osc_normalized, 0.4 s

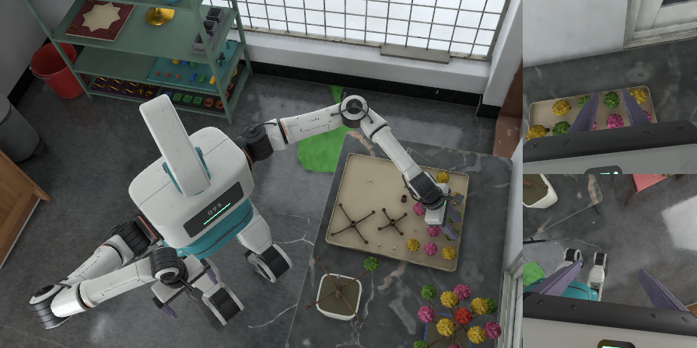R 300 -199 329, 0 0 -100, 0 -100 0, 128. L 597 564 97, 42 26 -87, 53 -85 0, 51. Base. Camera 865 -186 1671, -47 23 -85, 63 76 -14

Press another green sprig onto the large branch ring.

[0.000, 0.000, 0.000, 0.000, 0.000, 0.000, -1.00, -0.002, -0.004, -0.064, 0.000, 0.000, 0.000, 0.21, 0.000, 0.000, 0.000]
